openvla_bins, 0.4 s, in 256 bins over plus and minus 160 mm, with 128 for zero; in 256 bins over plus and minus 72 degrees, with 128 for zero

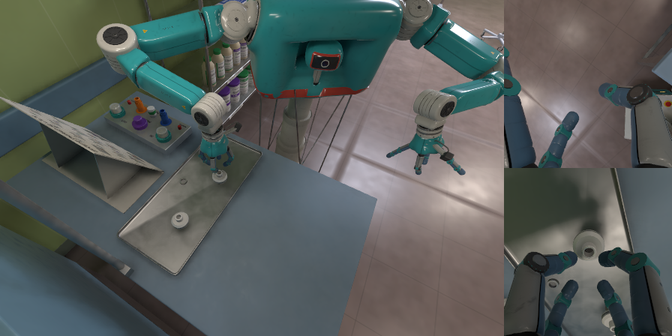R -112 -17 772, -2 59 80, -9 80 -59, 36, tips 0 -25 123, 24 0 123, 0 24 123, -25 0 123. L 533 -6 753, 28 74 61, -66 61 -43, 36, tips 0 25 124, 96 0 108, 0 -24 123, -96 0 108. Base. Camera 1578, 3 -59 -81

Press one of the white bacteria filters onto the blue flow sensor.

129 129 130 128 128 128 72 128 128 128 128 128 128 128 128 128 128 128 128 128 128 128 128 128 128 73 128 128 128 128 128 128 128 128 128 128 128 128 128 128 128
